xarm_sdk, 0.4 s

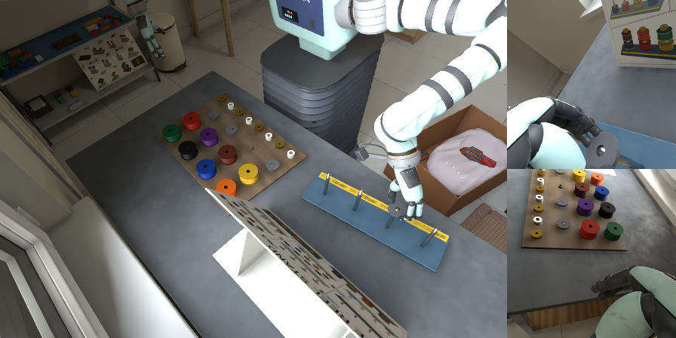R 423 -366 901, -45 -3 -89, 64 69 -34, 81, tips 13 -10 103, 18 89 104, 3 90 105. L 412 556 845, 0 0 -100, -36 -93 0, 31, tips 13 -18 104, 21 -62 105, 5 -61 105. Base. Camera 873 617 1500, -38 -47 -80, -72 70 -7
right.set_servo_cartesian([423.1, -366.1, 901.0, -159.0, -17.0, 130.8])
right.set_gripper_position(850)
right.move_thumb(12.6, -10.4, 103.3)
right.move_index(17.8, 89.0, 104.3)
right.move_middle(3.4, 89.7, 105.3)
left.set_servo_cartesian([412.2, 555.8, 844.8, 179.8, 0.1, -21.2])
left.set_gripper_position(325)
left.move_thumb(13.0, -18.5, 104.1)
left.move_index(20.6, -62.3, 105.3)
left.move_middle(5.1, -61.4, 104.9)
base.move(0.0, 0.0, 0.0)

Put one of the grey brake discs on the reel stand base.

right.set_servo_cartesian([423.3, -366.1, 900.9, -159.0, -17.0, 130.8])
right.move_thumb(12.6, -10.3, 103.3)
right.move_middle(3.4, 89.6, 105.3)
left.set_servo_cartesian([412.3, 555.6, 836.4, 179.9, 0.1, -21.3])
left.set_gripper_position(167)
left.move_thumb(14.6, -31.6, 101.1)
left.move_index(19.4, -53.7, 103.6)
left.move_middle(5.1, -56.4, 103.7)
